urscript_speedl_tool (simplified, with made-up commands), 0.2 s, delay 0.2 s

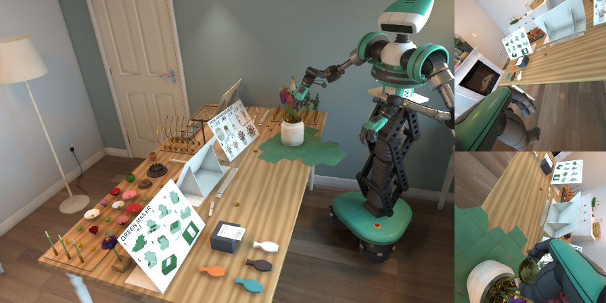R 380 839 1964, -9 89 46, -66 29 -69, 39, tips 15 19 124, 24 73 125, 6 74 125, -10 42 56, -22 42 51. L 618 827 1429, 0 100 0, 95 0 32, 28, tips 15 -25 124, 24 -68 126, 6 -69 125, -10 -40 66, -21 -39 60. Base. Camera 1152, -4 50 87, 100 9 0

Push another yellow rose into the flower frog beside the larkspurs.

right: speedl(in_tool([-0.004, 0.002, 0.006, 0.00, 0.00, 0.00]), a=5)
right: rq_move(191)
right: set_thumb([0.000, 0.000, 0.000])
right: set_index([0.000, 0.000, 0.000])
right: set_middle([0.000, 0.000, 0.000])
right: set_ring([0.000, 0.000, 0.000])
right: set_little([0.000, 0.000, 0.000])
left: speedl(in_tool([0.000, 0.000, 0.000, 0.00, 0.00, 0.00]), a=5)
left: rq_move(180)
left: set_thumb([0.000, 0.000, 0.000])
left: set_index([0.000, 0.000, 0.000])
left: set_middle([0.000, 0.000, 0.000])
left: set_ring([0.000, 0.000, 0.000])
left: set_little([0.000, 0.000, 0.000])
set_base([0.000, 0.000, 0.00])
